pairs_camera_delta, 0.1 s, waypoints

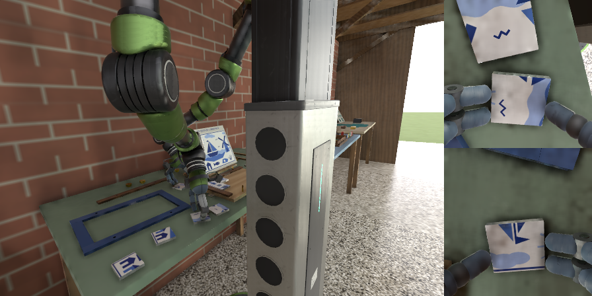R -191 169 913, 4 98 21, -89 -6 45, 49, tips 0 -33 129, 12 33 131, -12 33 131. L -72 220 653, 3 98 20, 35 18 -92, 48, tips 0 33 130, 12 -32 131, -12 -32 131. Base. Camera 358, -3 -98 -21

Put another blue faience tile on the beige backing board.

R: position x=+1 y=+6 z=+2 rotation rx=+0.2 ry=+0.0 rz=+0.3 grip=-10 thumb thumb_x=+0 thumb_y=+5 thumb_z=+1 index index_x=+0 index_y=-6 index_z=+0 middle middle_x=+0 middle_y=-5 middle_z=+0 | L: position x=+0 y=+4 z=+1 rotation rx=+0.4 ry=-0.8 rz=-0.4 grip=-10 thumb thumb_x=+0 thumb_y=-5 thumb_z=+0 index index_x=+0 index_y=+5 index_z=+0 middle middle_x=+0 middle_y=+4 middle_z=+0 | base forward=+0 left=+0 turn_left=+0.0
